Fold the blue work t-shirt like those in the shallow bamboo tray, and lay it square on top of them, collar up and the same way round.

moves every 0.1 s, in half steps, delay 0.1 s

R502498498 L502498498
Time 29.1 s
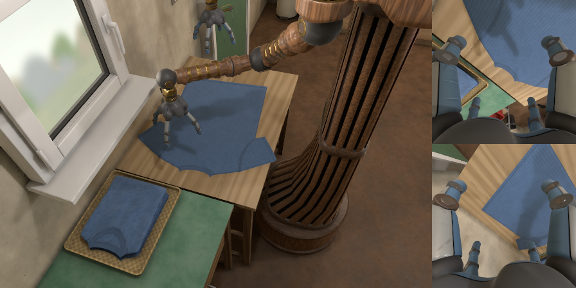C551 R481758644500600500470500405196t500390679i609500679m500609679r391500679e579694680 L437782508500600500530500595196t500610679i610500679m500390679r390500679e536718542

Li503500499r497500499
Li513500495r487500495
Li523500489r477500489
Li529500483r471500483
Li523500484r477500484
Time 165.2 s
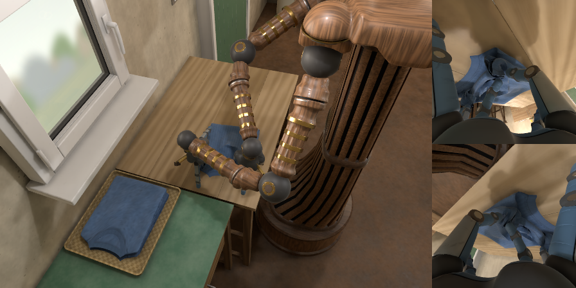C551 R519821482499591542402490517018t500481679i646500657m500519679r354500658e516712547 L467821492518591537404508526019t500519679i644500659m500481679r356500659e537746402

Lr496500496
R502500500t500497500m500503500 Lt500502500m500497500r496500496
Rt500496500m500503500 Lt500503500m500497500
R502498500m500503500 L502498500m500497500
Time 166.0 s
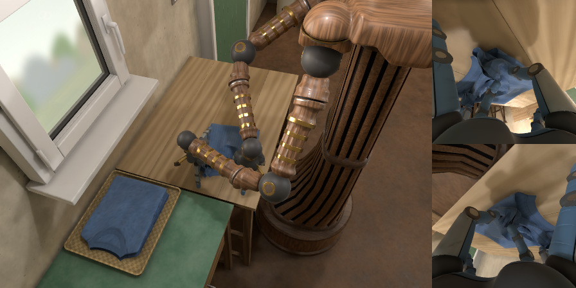C551 R519821482499591542402490517032t500474679i646500657m500525679r354500658e516712547 L467821492518591537404508526032t500526679i643500660m500475679r357500660e537746402

hold
Rt500497500m500503500 Lt500503500m500497500r497500497
Rm500503500 Lt500503500m500497500
Rm500503500 L502498500m500497500
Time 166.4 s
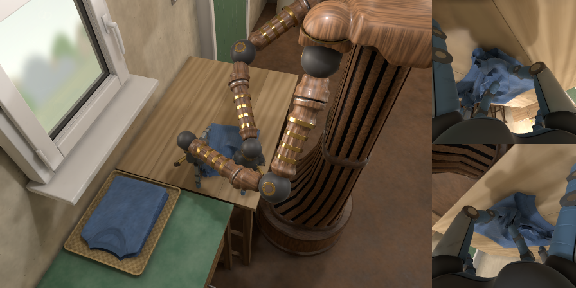C551 R518821482499591542402490517038t500471679i646500657m500528679r354500658e517712547 L467821492518591537404508525038t500529679i643500660m500472679r354500657e537746402

R502500500
Rt500497500m500503500 Lt500503500m500497500
Rt500496500m500503500 Lt500503500m500497500
Rm500503500 L502498500t500503500m500497500
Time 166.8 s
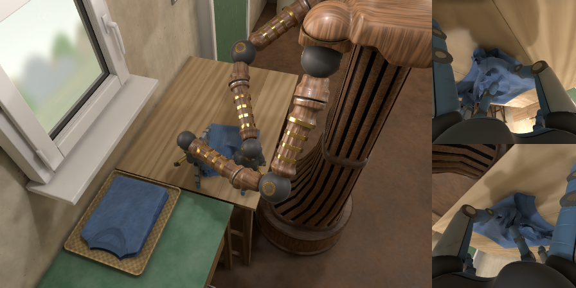C551 R518821482499591542402490517043t500468679i646500657m500531679r354500658e517712546 L467821492518591537404508525044t500532679i643500660m500469679r354500657e537746402

hold
Rt500497500m500504500 Lt500503500m500497500
R502498500 Lt500503500m500497500
Lm500497500
hold
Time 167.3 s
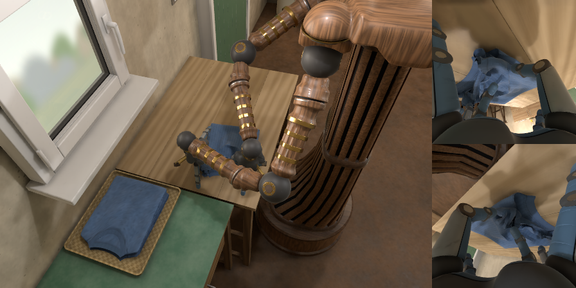C551 R518821481499591542402490517052t500464679i646500657m500535679r354500658e517712546 L467821491518591537404508525051t500535679i643500660m500465679r354500657e537746402

Rt500497500m500503500 Lt500503500m500497500
Rm500503500 L502498500t500503500m500497500
Lt500503500m500497500
R502498500
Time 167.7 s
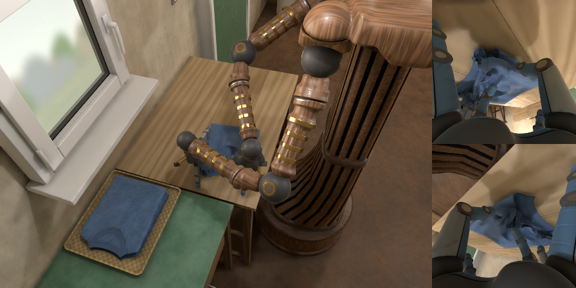C551 R518821481499591542402490517058t500461679i646500657m500539679r354500658e517712546 L467821491518591537404508526058t500539679i644500660m500462679r354500657e537746402

hold
hold
R502498502t500497500m500503500 Lt500503500m500497500
R503492504496500501500t500494500m500505500e494492503 L502492502496500503500t500505500m500495500
R503486504492502501500m500505500 L503486504492500503500
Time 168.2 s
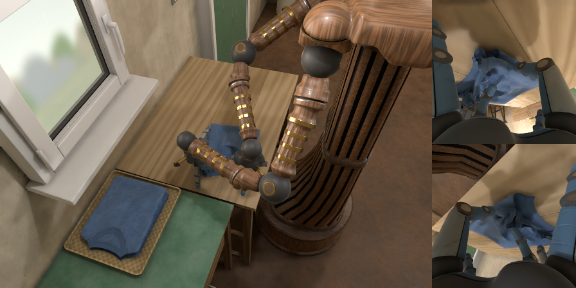C551 R518821481499591542402490517060t500460679i646500657m500540679r354500658e517712546 L467821491518591537404508525061t500540679i644500660m500460679r354500657e537746402

R501478506486502500500 L503480506488500504500
R501474510482500501500 L503474508483500507500
R502472512478500501500 L504470512477500509500
R502474516474500502500 L506472513475500510500
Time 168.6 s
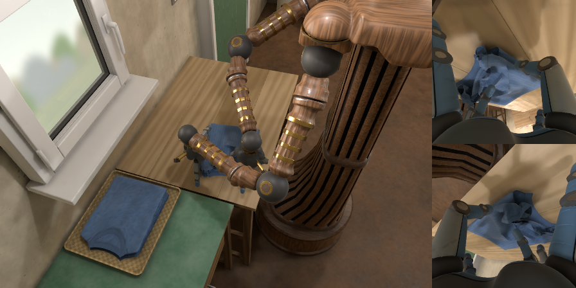C551 R518817482498595533402491519070t500455679i646500657m500544679r354500658e513709554 L467817492515594529403507525070t500545679i644500660m500455679r354500657e534744401

R501478518474502502500e480492580 L509476519475500510500
R501482522474502500500e484494581 L509480521475498508500
R501488522476500500500 L507488521477498508500
R503492522480500501500 L507492519481500507500
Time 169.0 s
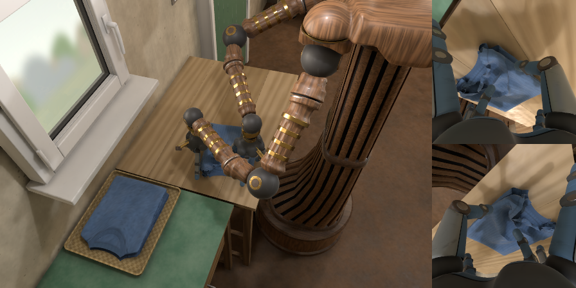C551 R518812485497599514402494521070t500455679i646500657m500545679r354500658e508707572 L468813494508599511403505523070t500545679i644500660m500455679r354500657e525741404

R505494518484502500500 L508494515487502506500
R504496512490502500500 L505496509490500503500
R503498506496500501500 L505498505
L502500502498500500500
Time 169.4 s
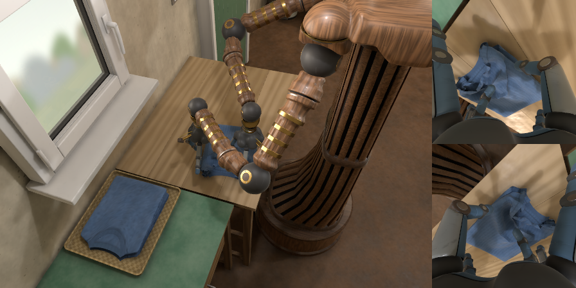C551 R518811488497600501403497522070t500455679i646500657m500545679r354500658e508709585 L469812497503600500402503522070t500545679i644500660m500455679r354500657e519740408

hold
L502498502
hold
hold
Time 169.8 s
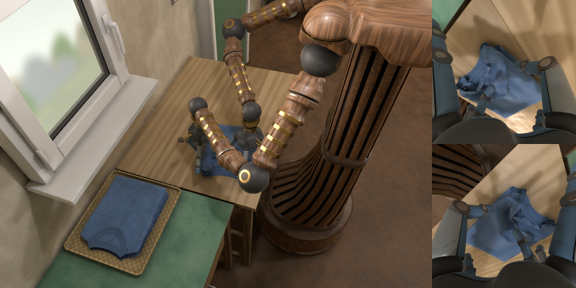C551 R518811488496600501403496522070t500455679i646500657m500545679r354500658e508709585 L469812497503600499402504522070t500545679i644500660m500455679r354500657e519740408

R503500504
hold
hold
hold
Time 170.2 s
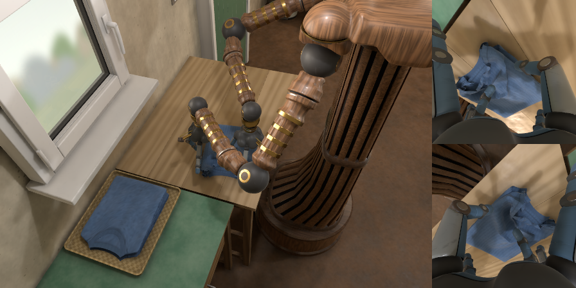C551 R518811488496600501403496522070t500455679i646500657m500545679r354500658e508709586 L469812497503600499403504522070t500545679i644500660m500455679r354500657e519740408

R507494519500498500500 L505498503
R514490538500496500500e497490533 L507500507
R518486556500494500500e497486549 L512500512
R522484567500490500500e499482559 L515500516i502500498m500501500
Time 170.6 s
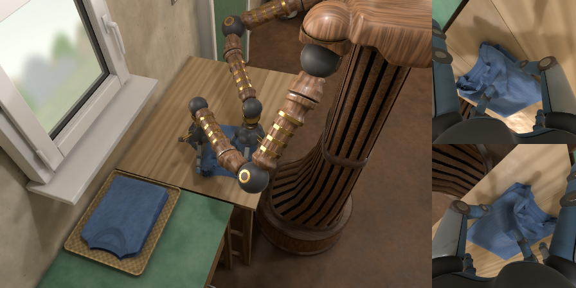C551 R520810493496600501402496520070t500455679i646500657m500545679r354500658e508708589 L469812498503600499402504522070t500545679i644500660m500455679r354500657e519741408

R524486581500488498500e501480573 L519502521i504500497
R526486589500486498500e504476580 L527504530t500498500i502500498m500502500
R527486599502484498500e507470586 L535506541t500497499m500505499r502500501
R528486603502482498500e511466587 L540508551t500498500i501500499m500502500r500500501
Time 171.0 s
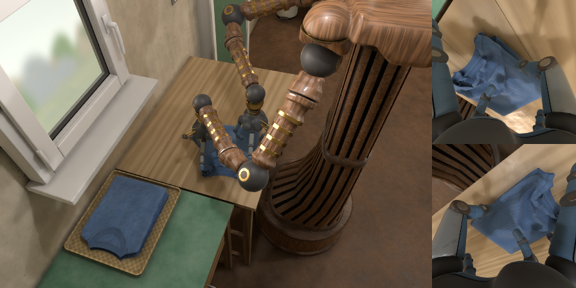C551 R525807511497600500401497510070t500455679i646500657m500545679r354500658e508703605 L474813504503600499402504522068t500544679i645500658m500457679r354500657e519742411

R525486601502480498500e513460587 L545510558500500502500t500497500i500499500m500504499
R523488600502480498500e516458582 L548510562t500492498i494500505m500511496r503500503
R520488596502480498500e520456580 L549510559500500502500t500498500i501500500m500501500r499500500
R518488594502478498500e524454577 L547512556t500496498i498500501m500507498r502500502
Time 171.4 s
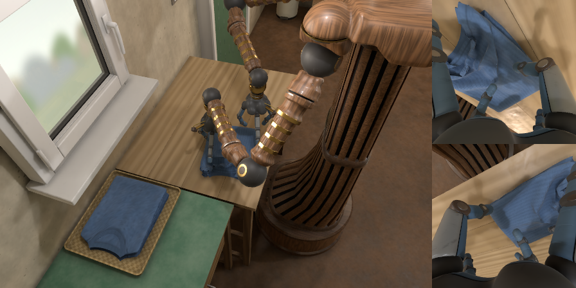C551 R530804533498600499400498495070t500455679i646500657m500545679r354500658e511695625 L483815516503600499402503522054t500538677i643500660m500464677r356500659e518747418

R518488596502474498500e523440575 L546516554500502502500t500501502i503500497m500497503r498500498
R517488603502472498500 L548520553t500498500i501500499m500503500r501500500
R515488603502470498500 L548524553502500502500t500488496i497500503m500516494r505500504
R513488601502468498500e534426566 L548528549t500498501i502500499m500501501r499500499e514526538
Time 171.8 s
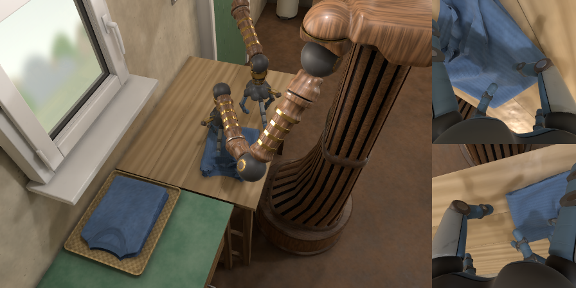C551 R533802555499600499403499475070t500455679i646500657m500545679r354500658e517683642 L493819528501600499403502523052t500537678i645500658m500465678r356500659e519752427

R511488598502466500500e535424559 L538528539500500502500t500497499i499500501m500504499r500500501e515524532
R508488592502466500500e555454573 L530528524500500502500t500495498i493500505m500507497r505500504
R507490584502466498500e573482582 L517526508t500502501i501500499m500495502r498500498
R503492576502466498500e574490576 L507524495
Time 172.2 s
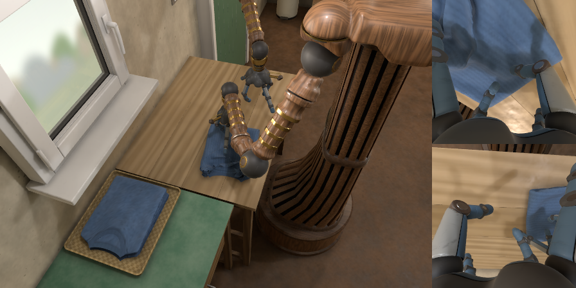C551 R535799576499600500413499451070t500455679i646500657m500545679r354500658e527670658 L501826535500600500402500522035t500529675i640500662m500475675r359500662e522757434

R499494561500466500500e561488556 L504520487
R495494545500466500500e544488536 L499514482
R491494534502466500500e532492526 L496508476
R490496526502466500500e525494520 L496504470t500501500m500498500
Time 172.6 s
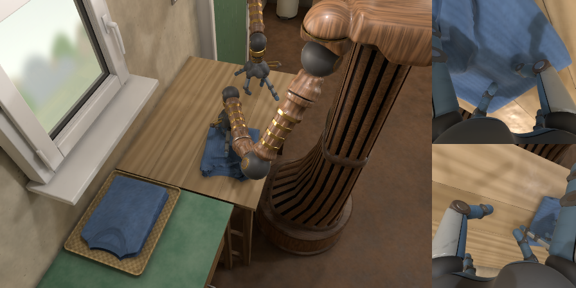C551 R534798589500600499429500429070t500455679i646500657m500545679r354500658e541667672 L501830533500600500402500522049t500534678i645500658m500466679r354500657e523757431

R487494524500466502500e522492515 L492500463m500499500
R487496524500466502500e522496515 L493502456t500503500m500498500
R487496522502464500500e509488507 L492500457
R487496518502464500500e505484505 L491498457t500503500m500497500
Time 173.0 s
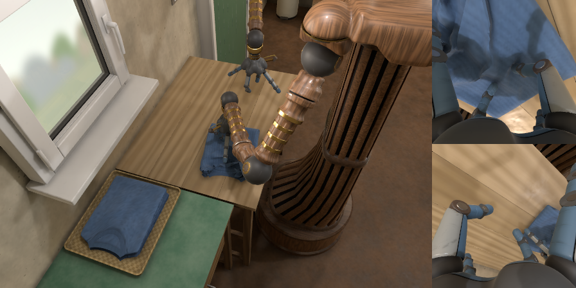C551 R531798594500600500450500413070t500455679i646500657m500545679r354500658e547666676 L499831524500600500402500522053t500536678i645500658m500464679r354500657e524754424

R486496516500466500500e514494510 L491498455t500503500m500497500
R488498514500466500500e518504513 L493500455t500504500m500496500
R489498510500466500500e505496503 L493500455t500506501m500496500
R491500507500468502500e500496500 L491500453
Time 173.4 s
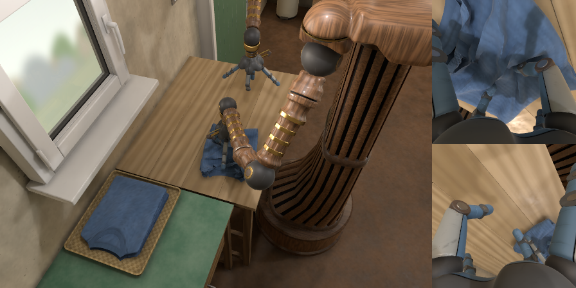C551 R528797598500600500476500403070t500455679i646500657m500545679r354500658e550664678 L497831515500600500403500522060t500540678i645500658m500461679r354500657e525750416

R492498503500468502500e495492497 L491498451t500507500m500495500
R494498499500468500500e493496495 L491498453t500505500
R491498497500466500500e491496493 L493500455t500508500m500494500
R491498495500464500500e491500493 L491498455
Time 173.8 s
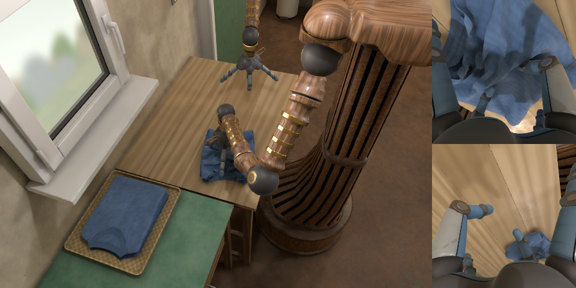C551 R526797598500600500501500400070t500455679i646500657m500545679r354500658e549663678 L495831505500600500403500522072t500547679i645500658m500456679r354500657e527746408

R493500493500464500500e486500490 L491498453t500507500m500494500
R493500491500466502500e480492485 L491500455t500505500
R493500491500468502500e486500490 L491500455t500507499m500494500
R495498491500470500500e498512498 L493498455t500506500m500494501
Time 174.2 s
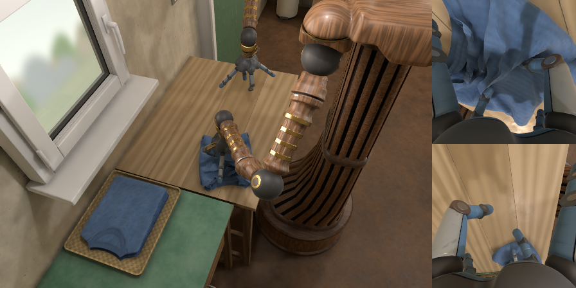C551 R524797597500600500528500404070t500455679i646500657m500545679r354500658e546662676 L493831495500600500403500522084t500554679i645500658m500451679r354500657e530741400

R495498493500472500500e495508497 L493498455t500508500m501490500
R495500495500476500500e486496490 L493500456m501491500
R497498494500482500500 L491500457t500507500m501489500
R499498494500486500500 L492498459t500506500m501490500
